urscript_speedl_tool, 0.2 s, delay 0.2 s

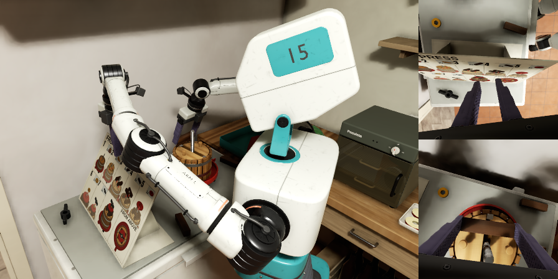R -85 653 1235, -27 93 23, 66 0 75, 99. L -262 537 881, 1 100 0, 76 -1 -65, 30. Base. Camera 861, 2 47 88, 100 -4 0

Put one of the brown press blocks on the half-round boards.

speedl(in_tool([0.000, 0.000, 0.000, 0.00, 0.00, 0.00]), a=5) # right
rq_move(76) # right
speedl(in_tool([0.000, 0.000, 0.000, 0.00, 0.00, 0.00]), a=5) # left
rq_move(196) # left
set_base([0.000, 0.000, 0.00])
